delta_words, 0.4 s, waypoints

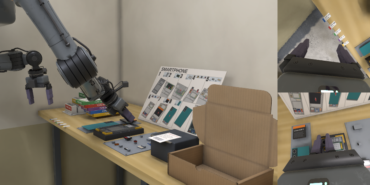R -40 304 1255, 58 71 41, 58 0 -82, 16. L -465 252 1365, 8 99 10, 96 -5 -29, 94. Base. Camera 1180, 0 15 99, 100 0 0

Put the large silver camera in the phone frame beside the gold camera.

R down 4 near 1 tipaway 0 close 1 L right 0 tipaway 0 B500500500
